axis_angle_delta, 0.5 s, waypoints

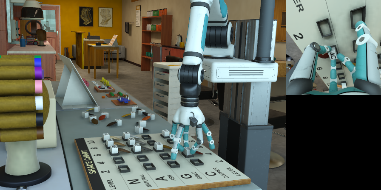R 308 392 43, 0 0 -100, 44 -90 0, 27, tips 0 -22 145, 89 -29 146, 11 15 144, -14 19 146, -89 -29 145. Base. Camera 684 1479 433, -19 -96 -18, -98 19 2

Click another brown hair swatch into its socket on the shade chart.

position: 0.3 -1.1 2.0; rotation: -0.33 -0.19 0.92 0.1; gripper: 3.8; thumb: 0.0 -0.5 0.0; index: 1.1 -0.3 -0.6; middle: 0.4 0.7 0.1; ring: -0.2 0.2 0.0; little: -1.2 -0.4 -0.7
